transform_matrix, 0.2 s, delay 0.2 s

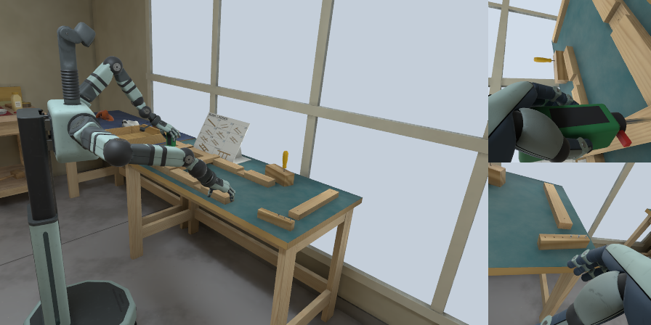R 515 -477 170, 19 42 -89, 91 -41 0, 77, tips 13 -5 105, 18 84 105, 3 84 106, -11 85 102. L 562 222 220, 40 28 -87, -65 75 -6, 36, tips 10 -21 105, 22 -69 106, 5 -70 107, -12 -93 101. Base. Camera -116 -1585 766, 52 79 -33, 84 -53 7
right matrix: 0.367 0.911 0.188 0.515 0.808 -0.413 0.421 -0.477 0.461 -0.003 -0.887 0.170; gripper: 0.077; thumb: 0.013 -0.005 0.105; index: 0.018 0.084 0.105; middle: 0.003 0.084 0.106; ring: -0.011 0.085 0.102
left matrix: -0.641 -0.653 0.404 0.562 -0.594 0.755 0.278 0.222 -0.486 -0.063 -0.871 0.220; gripper: 0.036; thumb: 0.010 -0.021 0.105; index: 0.022 -0.069 0.106; middle: 0.005 -0.070 0.107; ring: -0.012 -0.093 0.101
base: 0.000 0.000 0.000

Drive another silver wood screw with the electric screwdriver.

right matrix: 0.368 0.911 0.188 0.515 0.808 -0.413 0.421 -0.477 0.461 -0.003 -0.887 0.170; middle: 0.003 0.085 0.106
left matrix: -0.640 -0.653 0.405 0.561 -0.594 0.755 0.277 0.222 -0.487 -0.063 -0.871 0.216; gripper: 0.021; thumb: 0.016 -0.056 0.089; index: 0.020 -0.050 0.103; middle: 0.004 -0.056 0.104; ring: -0.011 -0.092 0.101
